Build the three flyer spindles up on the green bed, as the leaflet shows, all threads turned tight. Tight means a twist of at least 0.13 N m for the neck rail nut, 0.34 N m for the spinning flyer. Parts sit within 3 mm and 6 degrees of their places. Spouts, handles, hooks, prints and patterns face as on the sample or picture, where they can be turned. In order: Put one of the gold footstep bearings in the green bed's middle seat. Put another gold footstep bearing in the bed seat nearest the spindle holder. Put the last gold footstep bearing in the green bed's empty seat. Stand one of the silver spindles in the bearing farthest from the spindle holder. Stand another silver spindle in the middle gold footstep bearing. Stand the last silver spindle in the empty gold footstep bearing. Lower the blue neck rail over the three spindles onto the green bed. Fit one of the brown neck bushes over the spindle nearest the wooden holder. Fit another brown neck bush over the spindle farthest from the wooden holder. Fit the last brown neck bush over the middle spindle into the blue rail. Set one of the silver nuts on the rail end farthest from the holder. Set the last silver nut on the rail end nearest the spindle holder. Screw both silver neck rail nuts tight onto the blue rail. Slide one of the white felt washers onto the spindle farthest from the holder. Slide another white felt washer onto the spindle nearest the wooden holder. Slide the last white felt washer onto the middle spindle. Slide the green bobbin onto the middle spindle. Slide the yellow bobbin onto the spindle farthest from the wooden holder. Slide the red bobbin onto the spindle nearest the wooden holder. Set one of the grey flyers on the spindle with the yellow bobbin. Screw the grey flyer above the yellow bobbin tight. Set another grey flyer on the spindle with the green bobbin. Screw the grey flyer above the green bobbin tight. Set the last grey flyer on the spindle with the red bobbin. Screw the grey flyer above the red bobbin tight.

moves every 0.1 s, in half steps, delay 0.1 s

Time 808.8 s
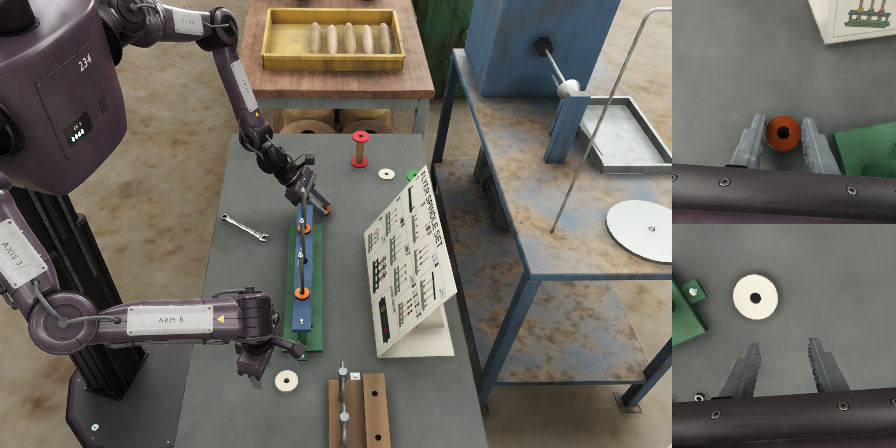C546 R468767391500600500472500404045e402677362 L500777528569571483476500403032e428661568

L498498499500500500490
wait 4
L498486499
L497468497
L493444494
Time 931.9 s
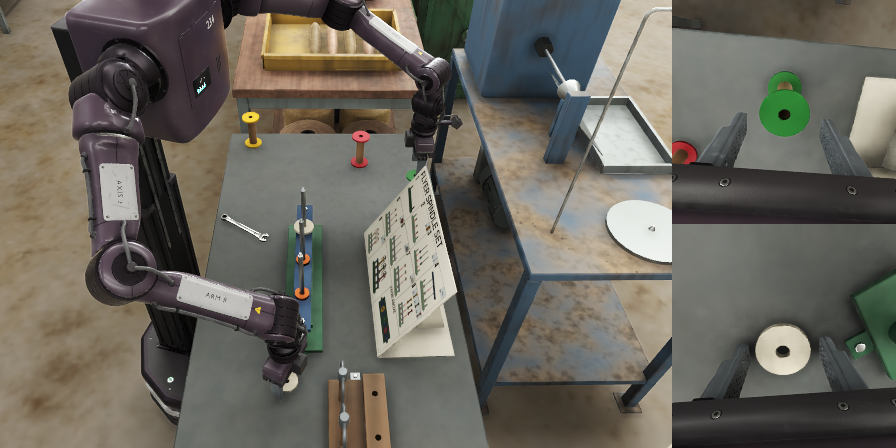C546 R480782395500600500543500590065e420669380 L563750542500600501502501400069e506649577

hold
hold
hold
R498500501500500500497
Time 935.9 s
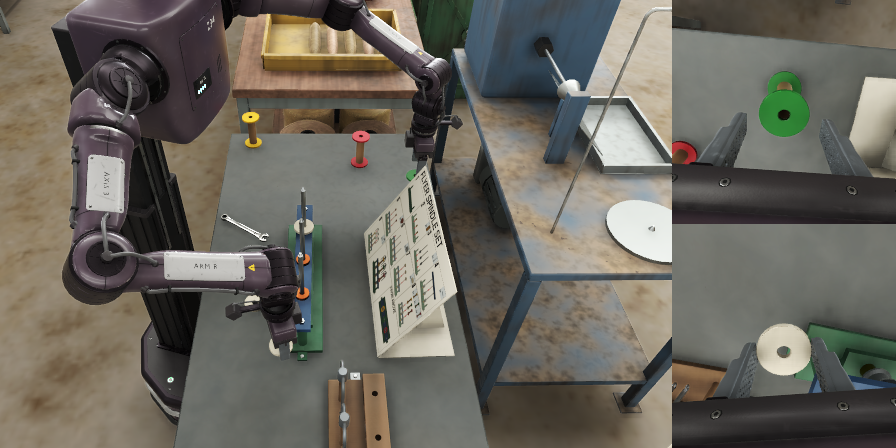C546 R477758405500600500461500592050e417657373 L563750542500600501502501400069e506649577

R494472517500462500500
R494472517500462500500
R494474517500462500500
R494474517500464500500
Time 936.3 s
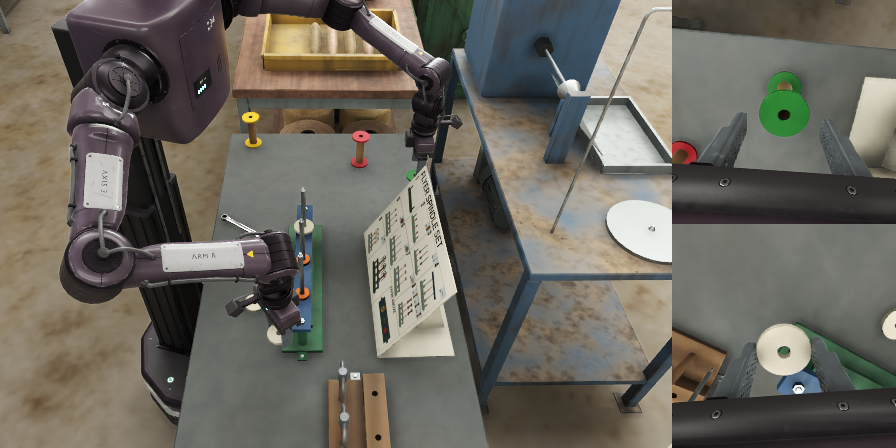C546 R476752408500600500436500577050e417655373 L563750542500600501502501400069e506649577

R494474515500464500500
R494474515500462500500
R494474517500462500500
R495472519500462500500
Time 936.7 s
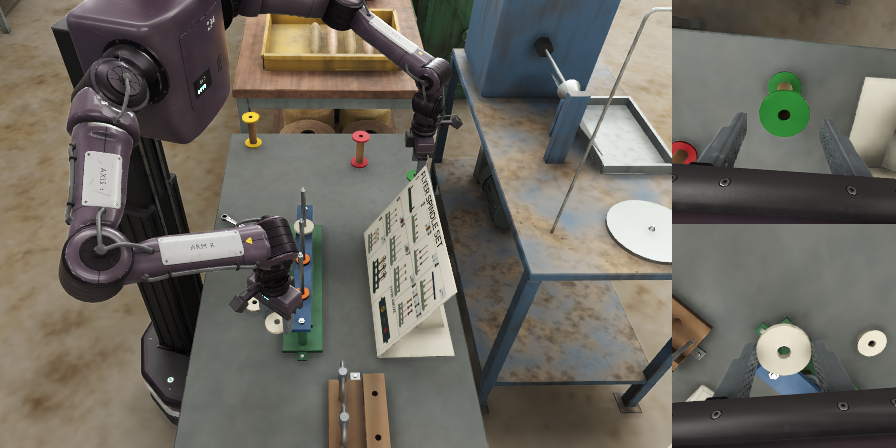C546 R475747411500600500419500558050e417654372 L563750542500600501502501400069e506649577

R495472517500462500500
R494474517500462500500
R494474517500462500500
R495474517500462500500e517486498
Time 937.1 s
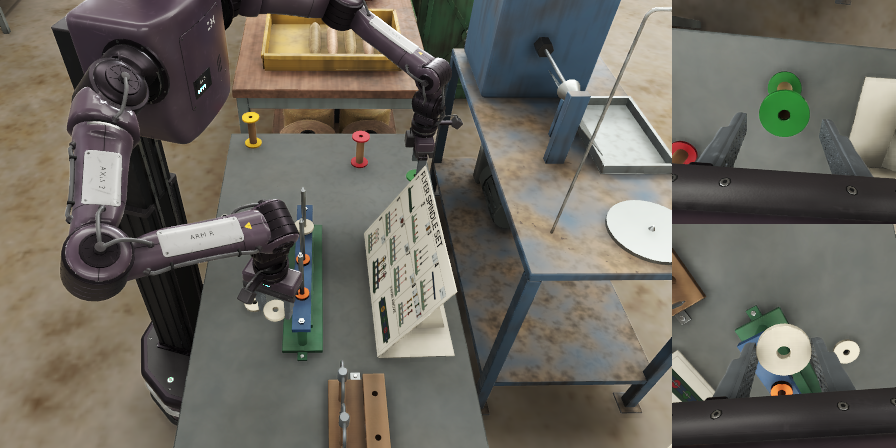C546 R474741415500600500404500528050e418652372 L563750542500600501502501400069e506649577

R495474517500462500500e521476497
R495474517500462500500e523474498
R495474519500462500500e524470496
R495474519500462500500e525472498
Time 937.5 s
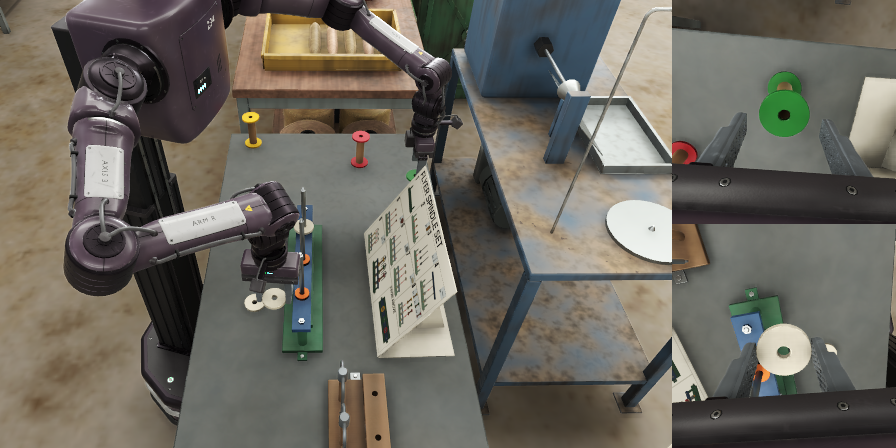C546 R474735419500600500400500499050e422646371 L563750542500600501502501400069e506649577

R495474517500464500500e523474500
R495474517500462500500e523472500
R497474520500462500500e527468501
R497476520500462500500e528468503
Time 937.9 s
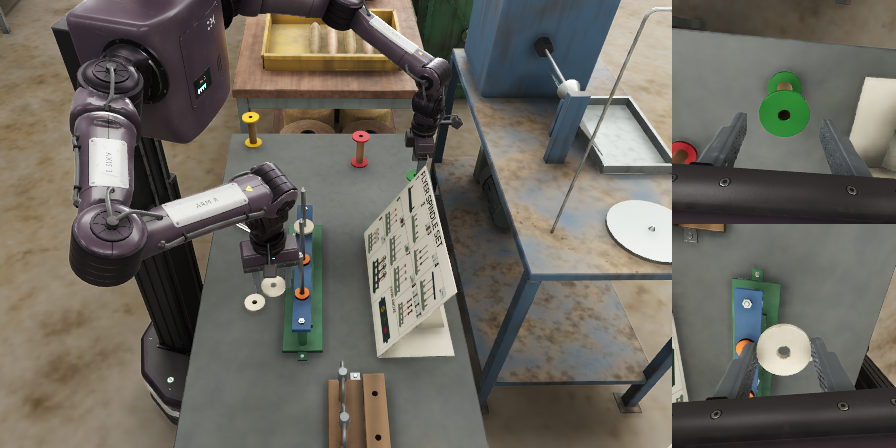C546 R473730423500600500404500471050e427639371 L563750542500600501502501400069e506649577

R499478520500462500500e528468503
R498478522502462501500e531466508
R500480523500464500500e531474508
R503480521500462500500e532472511
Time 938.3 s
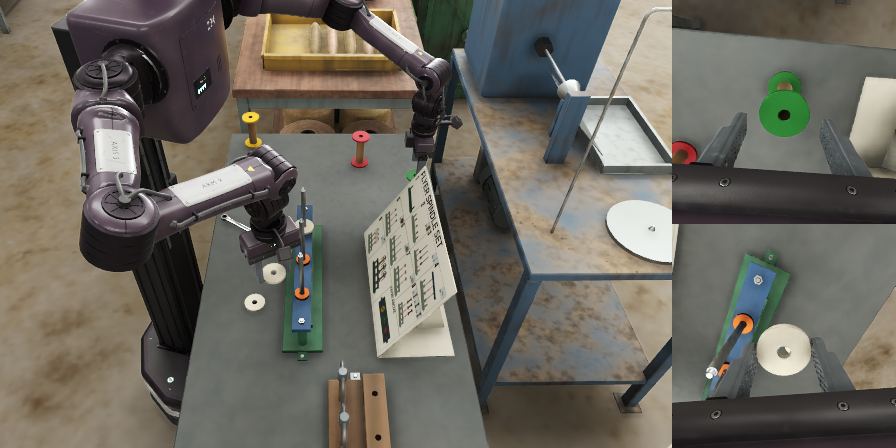C546 R473725428500600500417500445050e432633372 L563750542500600501502501400069e506649577

R503482521500462500500e530476510
R505484522500462500500 Le502496492
R506486524500462500500
R508486525500462500500e537476518
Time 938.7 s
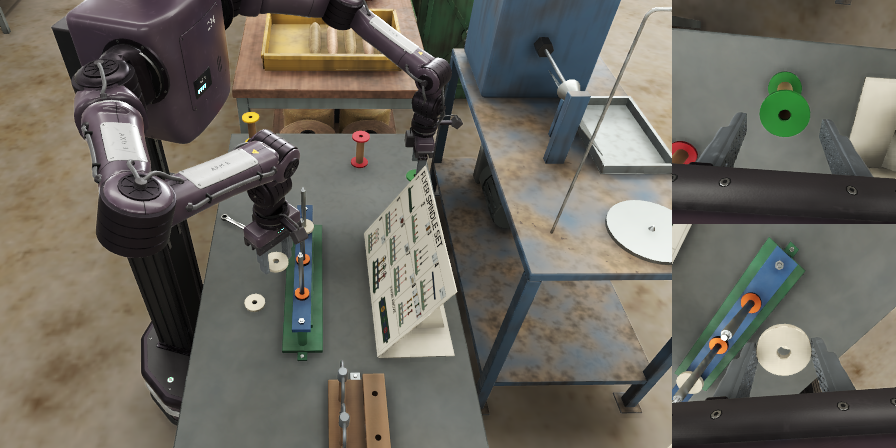C546 R475722432500600500434500425050e437629373 L563750543500600501503501400069e506649577

R508488525500462500500e535478517
R508490525500464500500e531486516
R509492523502466501500e525494515
R509492521502470501500e522494512
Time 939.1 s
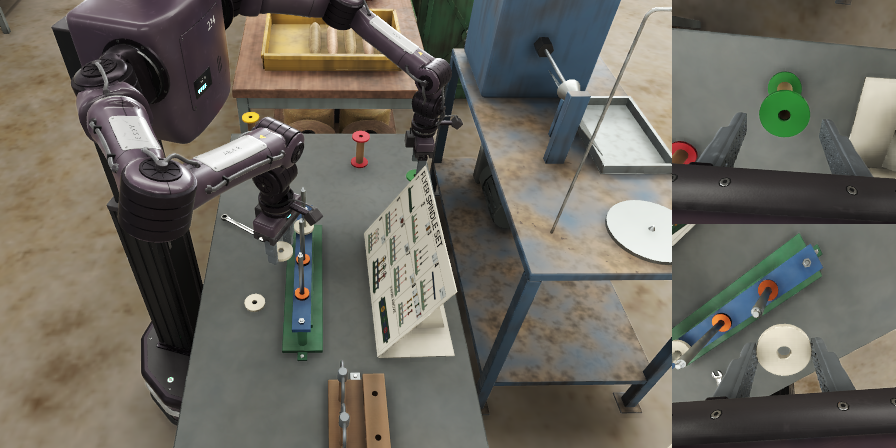C546 R477720438500600500461500408050e445625377 L563750542500600501502501400069e506648577

R506494516500478500500e518496509
R503496511501484498500e514498510
hold
R498500501500498500500
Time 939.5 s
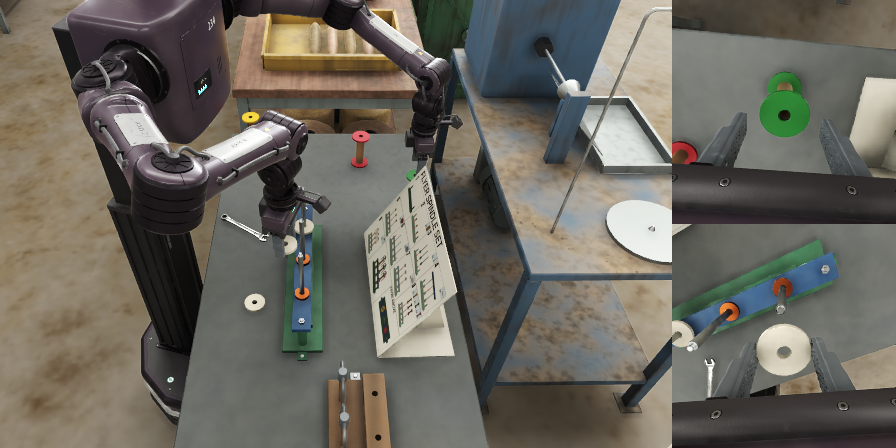C546 R479719441500600501473501404050e448624379 L563750542500600501502501400069e506649577

R498500499
hold
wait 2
R496498499
R497498497
